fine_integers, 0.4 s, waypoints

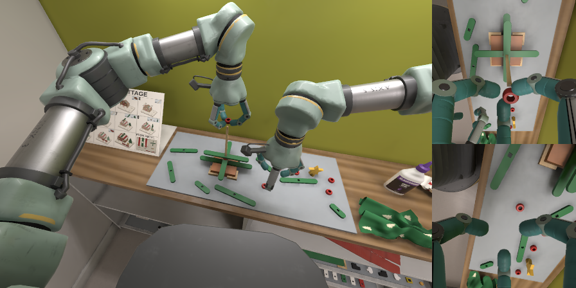R 404 -122 139, 0 0 -100, 93 -36 0, 42, tips 0 -29 132, 25 14 132, -25 15 133. L 512 20 231, 0 0 -100, 92 39 0, 18, tips 0 19 133, 12 -7 131, -15 -9 133. Base. Camera 106 8 567, 69 7 -72, 11 -99 0
40366,-12220,13943,-25900,-17778,-55,4228,0,-2920,13227,2492,1450,13229,-2538,1481,13285,51250,2034,23056,17395,26113,-29,1788,0,1895,13278,1197,-696,13088,-1541,-933,13263,0,0,0

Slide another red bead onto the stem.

40363,-12149,13924,-25905,-17780,-50,4233,0,-2912,13228,2440,1487,13206,-2506,1486,13205,51473,2058,14068,15126,22655,-367,1410,0,1688,13179,1190,-685,13094,-1308,-582,13062,-1,0,1
